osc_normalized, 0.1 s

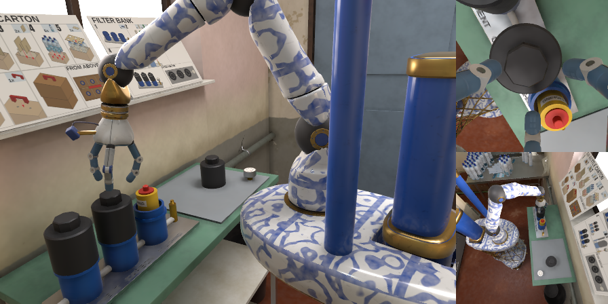R 427 321 236, 8 16 -98, 75 -66 -5, 66, tips 0 -40 146, 36 20 147, -35 21 146. Base. Camera -276 679 541, 64 -70 -32, -75 -66 -5

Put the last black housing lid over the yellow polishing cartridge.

[0.033, -0.106, 0.020, 0.118, -0.075, -0.007, 0.08, 0.000, 0.000, 0.000, 0.000, 0.000, 0.000, 0.000, 0.000, 0.000, 0.000, 0.000, 0.000]
